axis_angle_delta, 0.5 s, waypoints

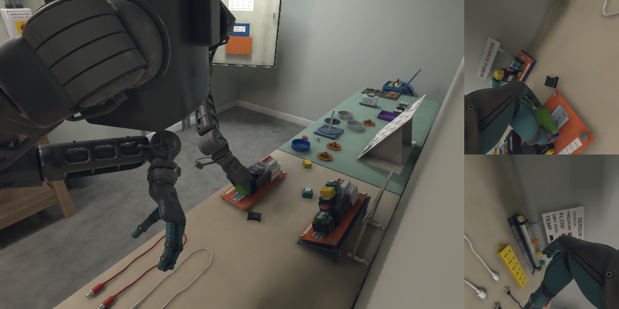R 34 -193 214, -34 -61 -72, 89 -45 -4, 96, tips 15 -12 123, 21 106 124, 4 106 125, -13 107 122. L 141 254 57, 10 41 -91, -90 43 10, 30, tips 14 -16 124, 15 -77 125, 7 -45 62, -10 -43 56. Base. Camera 284 -536 687, -19 84 -51, 97 24 2

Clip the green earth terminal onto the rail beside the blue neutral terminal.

right position: 0.0 0.0 0.0; thumb: 0.0 0.0 0.0; index: 0.0 0.0 0.0; ring: 0.0 0.0 0.0
left position: 0.0 0.4 -0.7; rotation: 0.57 0.82 0.00 2.2; gripper: 1.5; thumb: 0.2 -2.7 -0.6; index: 0.4 2.7 -0.7; middle: 0.0 0.1 0.1; ring: 0.0 0.0 0.0
base: 0.0 0.0 0.0
